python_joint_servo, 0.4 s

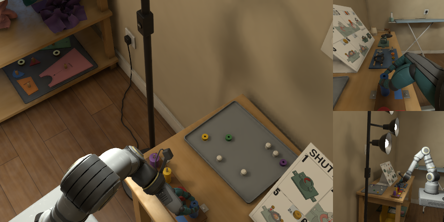R joints 45 21 57 142 92 -72 30, 392 -109 92, 64 -31 -70, -44 -90 0, 7, tips 13 24 104, 13 51 105, 6 38 53. Torso joints 467. Base. Camera 33 -413 1214, 37 43 -83, 76 -66 0
arm.servo_j([0.793, 0.365, 0.996, 2.481, 1.598, -1.258, 0.523])
arm.gripper.move(0.007)
arm.move_thumb(0.013, 0.024, 0.104)
arm.move_index(0.013, 0.051, 0.105)
arm.move_middle(0.006, 0.038, 0.053)
torso.move(0.467)
base.move(0.000, 0.000, 0.000)

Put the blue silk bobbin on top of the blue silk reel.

arm.servo_j([0.748, 0.446, 0.942, 2.477, 1.536, -1.295, 0.583])
arm.gripper.move(0.000)
arm.move_thumb(0.013, 0.034, 0.102)
arm.move_index(0.015, 0.040, 0.102)
arm.move_middle(0.005, 0.037, 0.054)
